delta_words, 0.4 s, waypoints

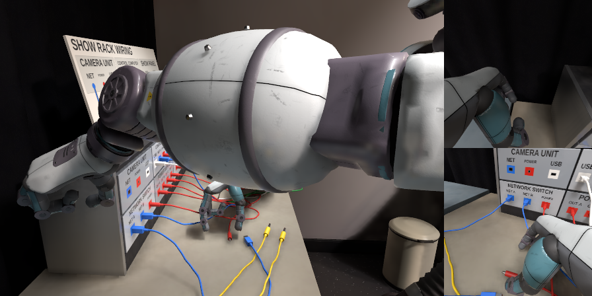R -5 436 778, 1 89 -46, -100 -1 -3, 47, tips 21 12 153, 21 104 155, 9 54 93. L -254 235 474, -16 88 45, 94 0 33, 21, tips 24 -29 133, 25 -87 135, 8 -54 93. Base. Camera 1275, 0 26 97, 100 1 0

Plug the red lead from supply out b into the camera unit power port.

R right 15 down 20 near 2 tipaway 0 open 1t500500500i500500500m500500500 L right 0t500500500m500500500 B500500500
